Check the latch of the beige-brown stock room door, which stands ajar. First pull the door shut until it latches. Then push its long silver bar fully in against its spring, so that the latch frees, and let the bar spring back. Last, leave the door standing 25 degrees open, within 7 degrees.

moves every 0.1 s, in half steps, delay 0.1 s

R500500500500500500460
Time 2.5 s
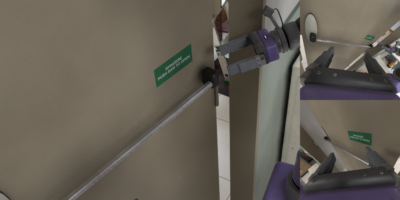C542 R526668471403524491492509599094e589594432 L464651345475531592589469535094e539589301

R496502497504498495460
R493504495511494487460
R486506491517492480460
R482508487521490476500
R476510483524490472500
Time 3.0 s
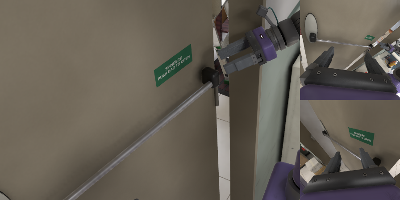C542 R524669470407534489489501599051e589593429 L464651345475531592589469535094e539589301

R470512482524490472500
R468514481524490472500
R467516483523488470500
R467518483523488470500
R467520483524490472500
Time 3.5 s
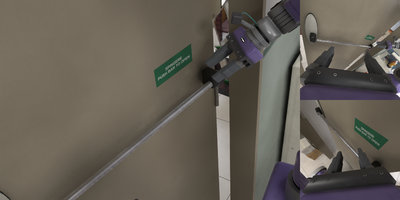C542 R516672465420560490476484596047e590590420 L464651345475531592589469535094e539589301

R467522483522490473500
R468522485522488473500
R467524488524488472500
R467526488524490472500
R467526488524490472500
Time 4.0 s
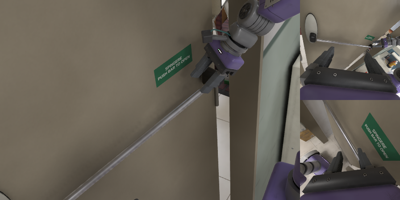C542 R507679461439579498461472588047e588589420 L464651345475531592589469535094e539589301

R468528490524490472500
R469528491520490474500
R471526492518490477500
R474522493519492479500
R475524495520492478500
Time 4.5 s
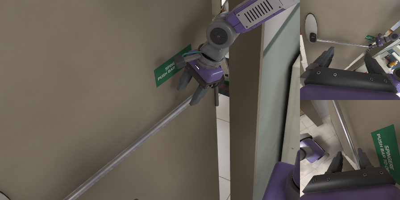C542 R499686458458590509446467577047e582591428 L463651345475531592589469535094e539589301

R474524498523490475500
R478522500521492476500
R483514502519494481500e466526542
R494508501512496489500
hold
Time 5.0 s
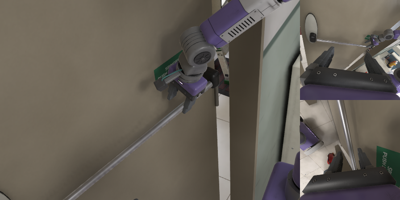C542 R493691458475594523434466567047e574598443 L463651345475532592589469535094e539589301

hold
R500500500
R498502501
R496516505
R491536509500500500495
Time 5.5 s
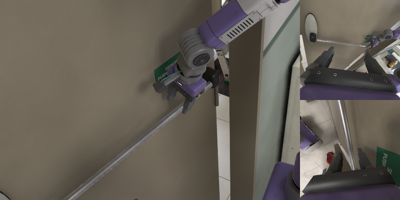C542 R493691458476594524433466566047e573599444 L463651345475531592589469535094e539589301

R486550512
R485556514500500500491
R487550514
R491536509
R496520505
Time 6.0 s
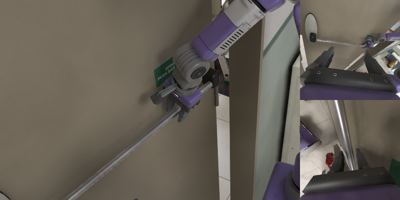C542 R489704461476594524433466566038e566606452 L463651345475531592589469535094e539589301

R499506503500500500500
R500500500
R500500500500500500462
hold
R500500500
hold
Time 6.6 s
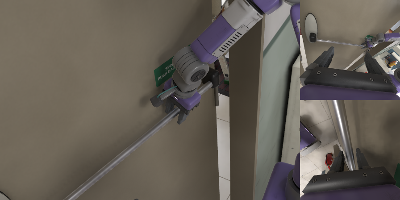C542 R489705462476594524433466566038e564607454 L464651345475531592589469535094e539589301

hold
hold
hold
hold
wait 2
R506502495499496498500
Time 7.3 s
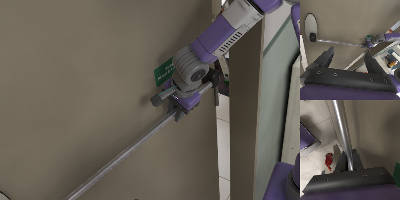C542 R489705462476594524433466566019e565607453 L464651345475531592589469535094e539589301

R513502491499492498500
R525502483499486498500
R537502476499480498500
R550502470498474496500
R561502466498470496500
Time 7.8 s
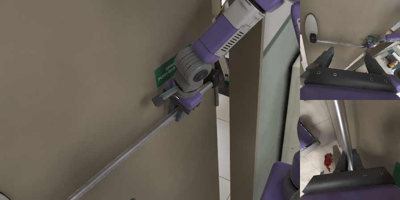C542 R490705461474593524432464564019e566606452 L462651345475532592588469535094e539589301

R563502465500470496500
R560504469500472496500
R553504475499478494500e526488489
R540504482
R526504489
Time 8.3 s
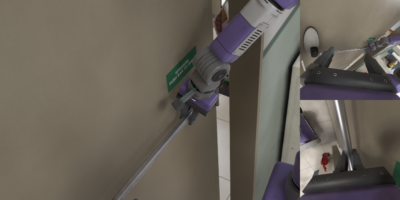C542 R499705456469593518422464552019e573602448 L464651345475531592589469534094e539589301

R514504493
R518504491
R521504489
hold
hold
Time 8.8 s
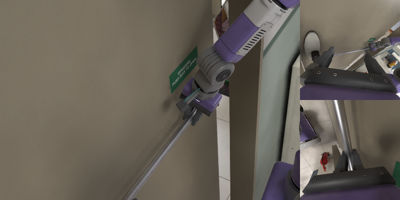C542 R500705456469593518422464551018e575600446 L463651345475532592588469535094e539589301

hold
R524504485
R526504485
R528504484
R529504483
R528504484499502494500
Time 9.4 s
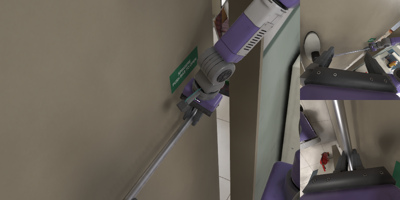C542 R500705455469593518422464550018e575600445 L463651345475532592588469535094e539589301

hold
hold
R509504495
R488504508
R468504521499504494500
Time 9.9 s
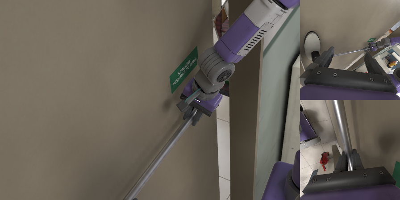C542 R500705455469593518422464551018e575600446 L464651345475531592589469535094e539589301

R453504531499508494500
R456504527499514494500
R463504524501518497500
R457502526500522500500
R456502527500524500536
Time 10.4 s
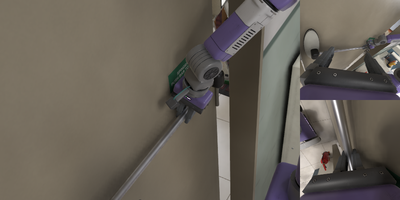C542 R495705459473594519422467554019e570605452 L465650344475531592589469534094e539589301

R456502527501524502500e474522520
R457502526501526502500
R463502524501526502500
R467504519501522502500
R463500528502518504500
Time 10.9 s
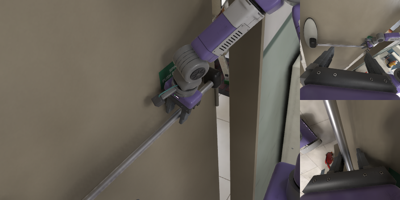C542 R490705461478595522431468565046e565608455 L464650344475531592589469534094e539589301

R457498534503516505500
R463498533503514505500
R465498529503514505500
R471496526503512505500
R474496524502510504500
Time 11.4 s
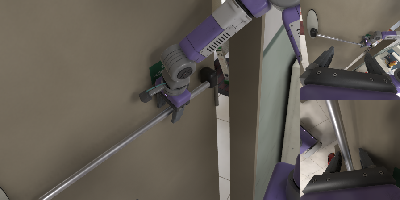C542 R484706466480595525440468574054e560612457 L464651344475531592589469535094e539589301

R476496524502510504500
R477496521504510503500
R479496520504508503500
R481496521502506504500
R481496521503506505500
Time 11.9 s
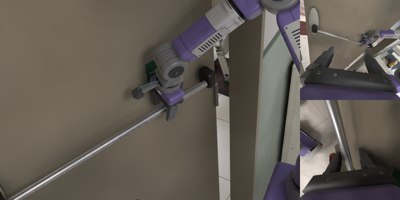C542 R481706469483595527446468578053e556614458 L464651344475531592589469534094e539589301

R483496520
R484496517
hold
hold
hold
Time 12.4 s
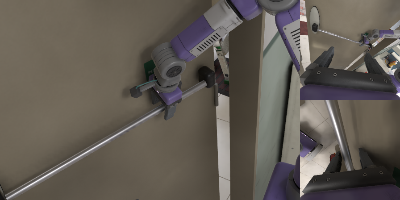C542 R480706470483595527447468579053e555614458 L464651344475531592589469534094e539589301

R490478507
R496458500
R505432488
R518418473e539456466
R532428452
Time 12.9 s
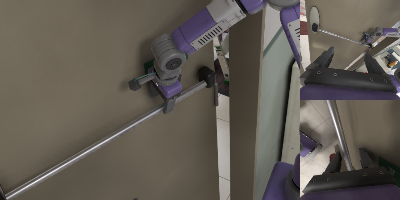C542 R481696468481594528448467579055e558610455 L463651345475532592589469535094e539589301

R536442443
R535462446
R530476453
R518490473
hold
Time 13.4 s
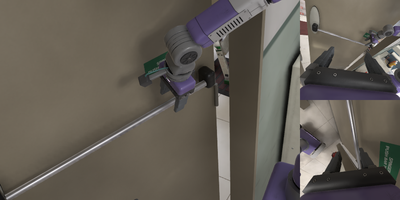C542 R489685455481594528448466578055e568600444 L464651345475531592589469534094e539589301

hold
hold
hold
hold
hold
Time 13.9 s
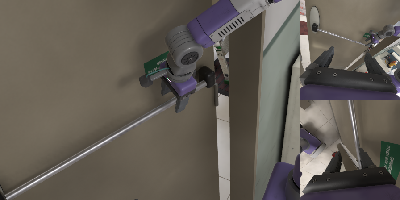C542 R489685455481594528448466578055e569599443 L464651345475531592589469535094e539589301

hold
R500500500
hold
hold
hold
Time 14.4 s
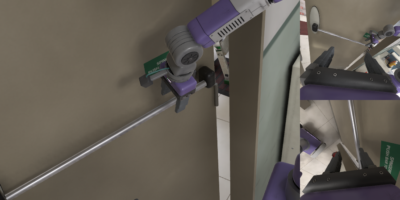C542 R489685455481594528448466578055e569599443 L464651345475531592589469535094e539589301

hold
hold
hold
hold
hold
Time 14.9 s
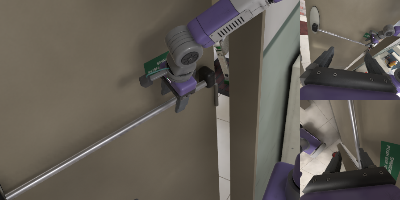C542 R489685455481594528448466578055e569599443 L464651345475531592589469535094e539589301

done
